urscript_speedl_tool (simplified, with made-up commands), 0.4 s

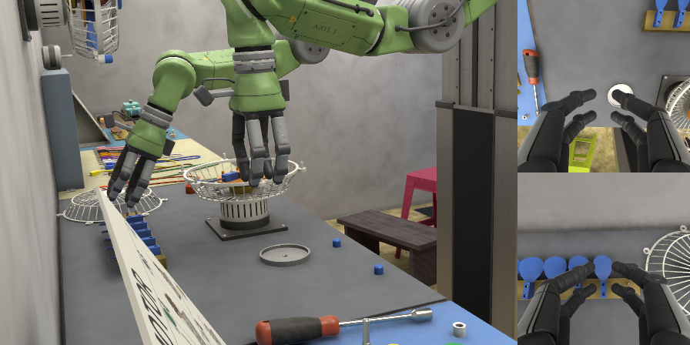R -282 276 1110, -47 87 -16, -32 0 95, 23, tips 18 -19 146, 18 19 146, -18 19 146, -18 -19 147. L -9 195 860, 0 100 0, -32 0 95, 21, tips 19 19 146, 18 -19 146, -18 -18 147, -18 19 146. Base. Camera 355, -1 22 98, 100 7 0

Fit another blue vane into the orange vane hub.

right: speedl(in_tool([-0.032, -0.001, 0.059, 0.00, 0.00, 0.00]), a=5)
right: rq_move(207)
right: set_thumb([0.000, 0.000, 0.000])
right: set_index([0.000, 0.000, 0.000])
right: set_middle([0.000, 0.000, 0.000])
right: set_ring([0.000, 0.000, 0.000])
left: speedl(in_tool([0.000, 0.000, 0.000, 0.00, 0.00, 0.00]), a=5)
left: rq_move(211)
left: set_thumb([0.000, 0.000, 0.000])
left: set_index([0.000, 0.000, 0.000])
left: set_middle([0.000, 0.000, 0.000])
left: set_ring([0.000, 0.000, 0.000])
set_base([0.000, 0.000, 0.000])
